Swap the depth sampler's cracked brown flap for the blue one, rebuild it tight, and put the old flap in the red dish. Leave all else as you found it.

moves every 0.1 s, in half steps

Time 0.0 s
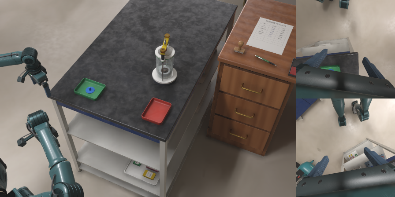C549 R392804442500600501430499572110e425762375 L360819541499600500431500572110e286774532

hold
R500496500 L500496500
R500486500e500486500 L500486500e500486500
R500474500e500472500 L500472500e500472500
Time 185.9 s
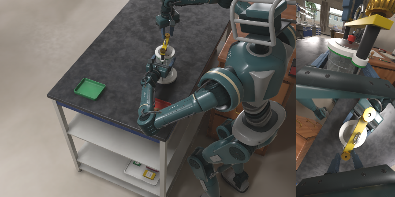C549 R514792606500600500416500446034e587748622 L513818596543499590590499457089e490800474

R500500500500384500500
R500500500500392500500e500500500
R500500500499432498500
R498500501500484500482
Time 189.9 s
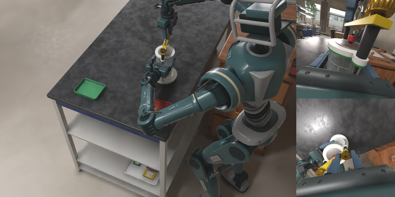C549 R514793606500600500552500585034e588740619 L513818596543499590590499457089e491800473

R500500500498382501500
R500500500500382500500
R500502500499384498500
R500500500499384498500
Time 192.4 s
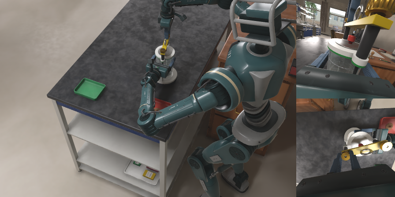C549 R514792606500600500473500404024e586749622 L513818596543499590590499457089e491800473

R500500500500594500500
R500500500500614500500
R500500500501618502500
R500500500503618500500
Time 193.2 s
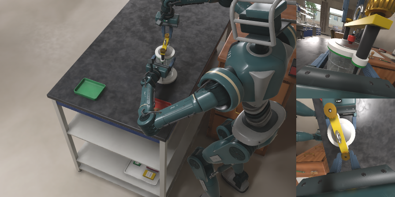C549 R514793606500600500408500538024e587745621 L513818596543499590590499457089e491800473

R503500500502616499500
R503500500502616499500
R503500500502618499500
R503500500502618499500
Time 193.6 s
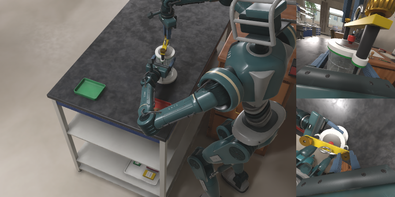C549 R514793606500600499472501596024e587743621 L513818596543499590590499457089e490800473

R503500500502618499500e503482495
R502500499503616498500
R502500499503616498500
R502500499502618499500
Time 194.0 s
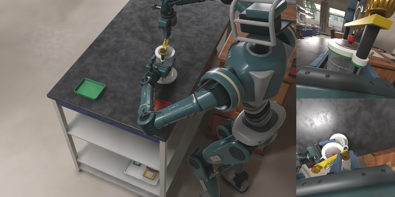C549 R514793606500600500558500582024e588740619 L513818596543499590590499457089e491800473

R503500498502618499500
R503500498502616499500
R502500499502616499500
R502500499502616499500e499478486
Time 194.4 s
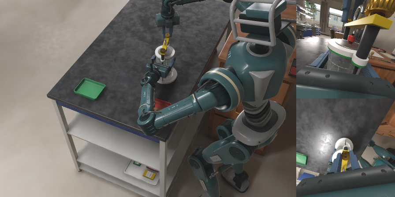C549 R514793606499600500600501506024e588737618 L513818596543499590590499457089e490800473

R502500499502618499500
R500500497502618499500
R500500497502608499500
R500500497500566500500
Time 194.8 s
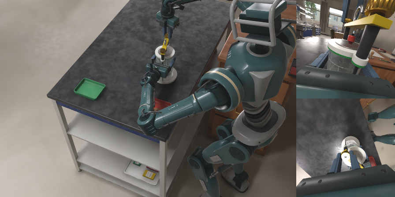C549 R514793606500600500569500428024e588733615 L513818596543499590590499457089e490800473

R500500497499516498510
R500500497499454498500
R500500500500406500500
R500502503498386501500
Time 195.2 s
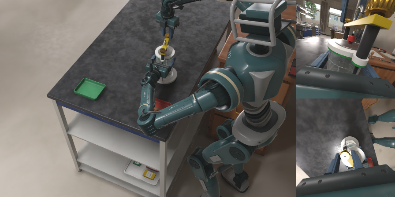C549 R514793606500600500586500448034e588734616 L513818596543499590590499457089e490800473

R498500501497382500500
R500500500499384498500
R500500500500384500500
R500502500498382501500
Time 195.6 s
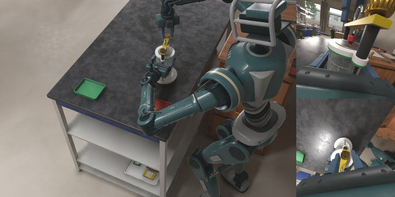C549 R514793606500600500594500534034e588738618 L513818596543499590590499457089e490800473

R498500501498382501500
R498500501500384500500e498508504
R500500500499384498500
R500502500497382500500
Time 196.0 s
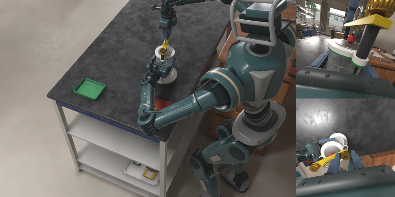C549 R514793606500600500532500595034e587741620 L513818596543499590590499457089e491800473

R500502500498384501500
R500500500500384500500
R499500498499382498500
R497500500497382500500
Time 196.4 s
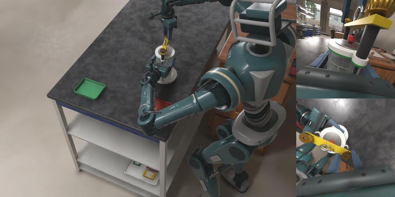C549 R514793606500600500436500577034e587745621 L513818596543499590590499457089e491800473

R500500500498384501500
R501502502498384501500
R500500500500382500500
R500500500500382500500
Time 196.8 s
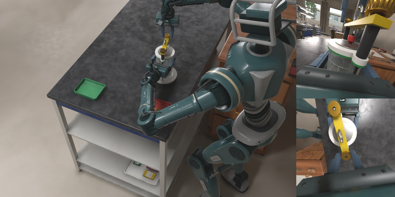C549 R514793606500600500400500510034e587747622 L513818596543499590590499457089e491800473

R500500500499384498500
R498502501499384498500e499502498
R500500500499382498500
R500500500498382501500
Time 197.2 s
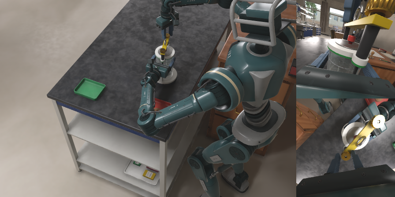C549 R514793606500600500430500428034e587748622 L513818596543499590590499457089e491800473

R500500500498392501500
R498500501500434500500
R500500500500486500482
R500502500500546500500
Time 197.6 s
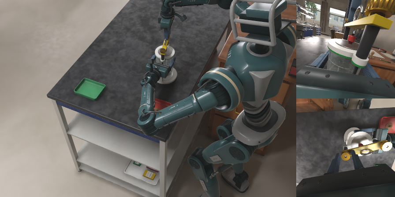C549 R514793606500600500473500404032e587749622 L513818596543499590590499457089e491800473

R500502500502594499500
R500500500502614499500
R498500501502616499500
R500500500502618499500
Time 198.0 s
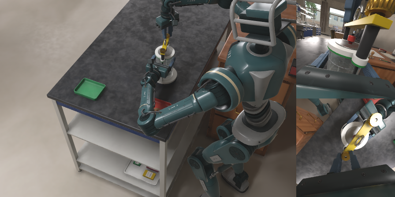C549 R514793606500600500413500451024e587748622 L513818596543499590590499457089e491800473

R501500502503618500500
R501500502502618499500e502484496
R501500502502620499500
R502500503502620499500
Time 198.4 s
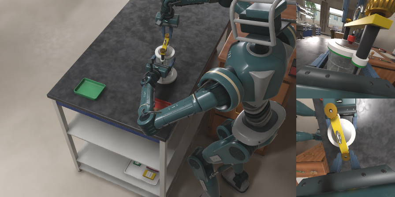C549 R513793606500600500407500538024e587745621 L513818596543499590590499457089e490800474

R504500502502618499500
R504500502502618499500
R503500500502618499500
R503500500502620499500
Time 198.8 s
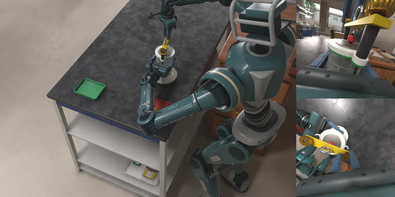C549 R513793606499600499471500596024e587743621 L513818596544499590590499456089e490800474

R504500499502620499500e503482495
R504500499502618499500
R503500498500618497500
R503500498500620497500
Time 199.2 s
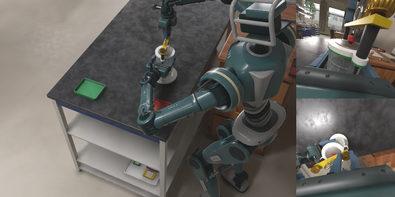C549 R514793606499600500557501582024e588740620 L513818596544499590590499456089e490800474

R503500498502620499500
R502500496502618499500
R502500496502618499500e501480489
R500500497502620499500
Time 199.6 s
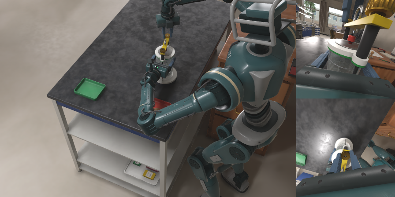C549 R514793606500600500600500507025e588737618 L513818596544499590590499456089e490800474

R500500500500620500500
R500500500500620500500
R501500502502612499500
R500500500502570499500
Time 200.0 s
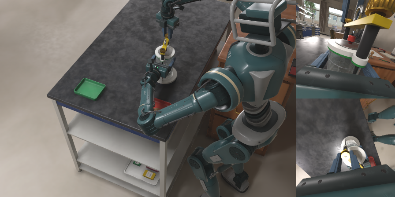C549 R514793606500600500570500428025e588733616 L513818596544499590590499456089e490800474

hold
hold
hold
R502500499497454500510
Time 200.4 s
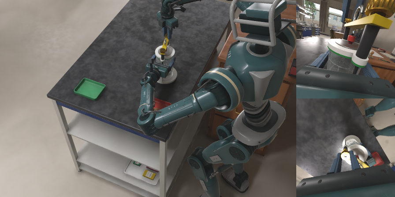C549 R514793606500600500562500422025e588733615 L513818596544499590590499456089e490800474

R502500499497404500500
R500500500500384500500
R500500500500384500500e499510506
R500500500499384498500
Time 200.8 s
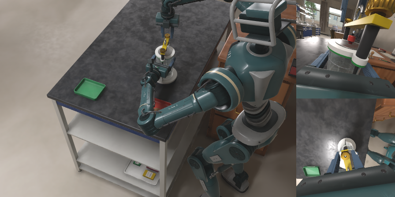C549 R514793606500600500600500490035e588736617 L513818596543499590590499457089e490800474

R500500500497382500500
R498502501498382501500
R500500500498384501500
R499500498500384500500
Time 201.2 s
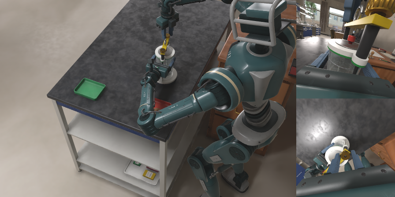C549 R514793606500600500570500572035e588740619 L513818596543499590590499457089e490800474

R500500500500384500500
R500502500497382500500
R500502500497390500500
R500500500500434500500
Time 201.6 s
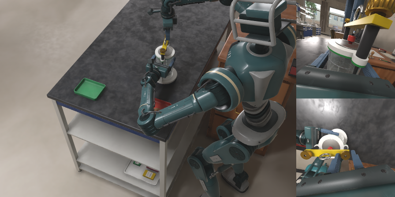C549 R514793606500600499490501599035e587743621 L513818596543499590590499457089e490800474

R499500498500486500481
R500500500500546500500
R500500500503594500500e501484494
R499500498503614500500
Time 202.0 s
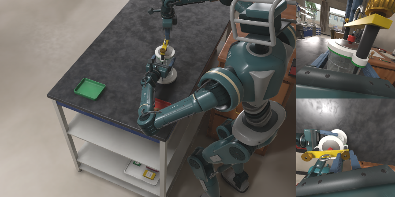C549 R514793606500600500516500599025e588742620 L513818596543499590590499457089e490800474

R499500498500618500500
R500500500500620500500
R500500500502620499500
R500500500502620499500e501478489
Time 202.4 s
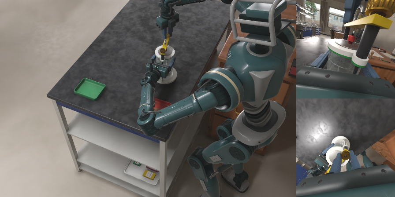C549 R514793606500600500587500550025e588739619 L513818596543499590590499457089e490800474

R500500503503620500500
R501500502503618500500
R501500502502620499500
R502500499502618499500
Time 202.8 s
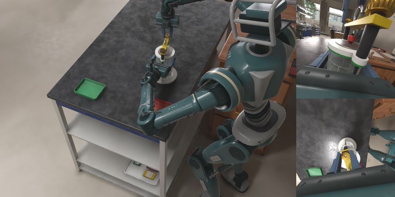C549 R514793606500600500593500463025e588735617 L513818596544499590590499456089e490800474

R500500500500612500500
R500500500500570500500
R500500500500526500500
hold
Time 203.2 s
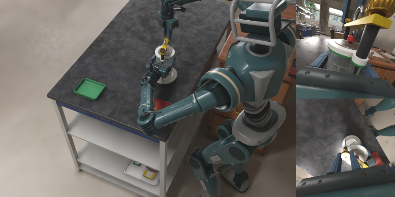C549 R514793606500600500562500422025e588733615 L513818596544499590590499456089e490800474

hold
R500500500500502500511 L500502500498498501521
hold
hold
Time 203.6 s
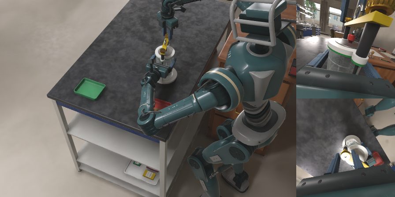C549 R514793606500600500561500421036e588733615 L513818596543499590590499457101e490800474

hold
R500498500
R500492500
R502482499 L499500498
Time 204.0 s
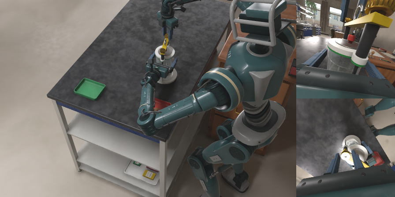C549 R514792606500600500561500421036e588732615 L513818596543499590590499457110e490800473

R503466500 L498500494
R507456502 L494498487
R525458503 L487496474
R549468504 L482494461
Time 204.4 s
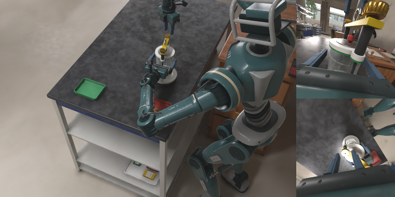C549 R516784606500600500561500421036e591728615 L511818593543500590590499457110e490799470

R576482506 L474490442e500470449
R595492506 L466484425e503460436
R603496507499500498500 L461480416e508458430
R603498507 L461480416e512458434
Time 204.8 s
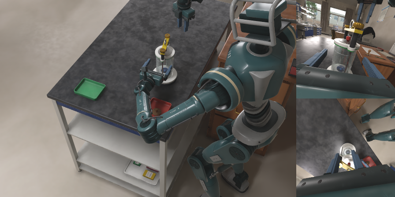C549 R536781608499600500561501421036e609723624 L504815577543500590590499457110e491791457

R590500507 L468482431
R573500505 L474486449
R549502504 L482494468
R530500502 L490498485
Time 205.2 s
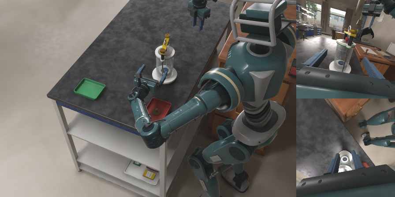C549 R552781609499600500561500421036e624721629 L498812565543500590590499457110e494785448

R514500502 L498498494
hold
L500500500
hold
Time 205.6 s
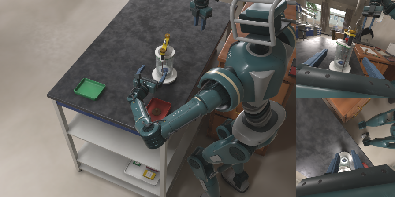C549 R554781609500600500561500421036e626721629 L498811564543500590590499457110e494784447

hold
hold
hold
hold
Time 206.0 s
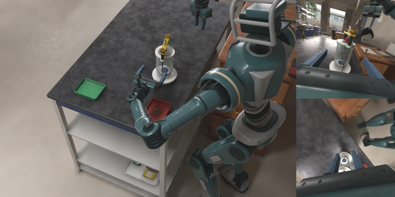C549 R554781609500600500561500421036e626721629 L498812564543500590590499457110e494784447

hold
hold
hold
hold
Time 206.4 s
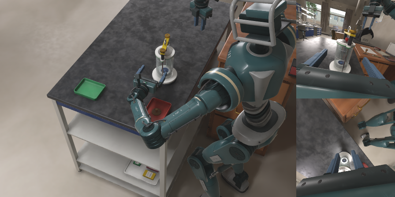C549 R554781609500600500561500421036e626721629 L498812564543500590590499457110e494784447

done
